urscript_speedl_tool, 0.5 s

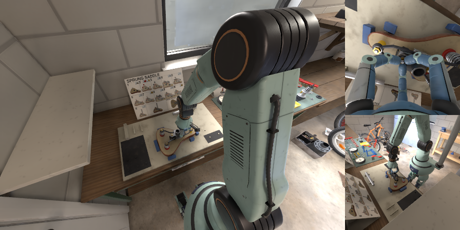R 64 615 374, 0 100 0, -97 0 -25, 9, tips 0 -12 133, 12 7 133, -10 6 132. Base. Head -22 51. Camera 709, 0 77 63, 100 0 0

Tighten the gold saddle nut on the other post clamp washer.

speedl(in_tool([0.001, 0.002, 0.000, 0.00, 0.00, 0.38]), a=5)
rq_move(255)
set_thumb([0.000, 0.004, -0.004])
set_index([-0.006, -0.003, -0.008])
set_middle([0.006, -0.003, -0.007])
set_base([0.000, 0.000, 0.000])
set_head([0.00, 0.00])
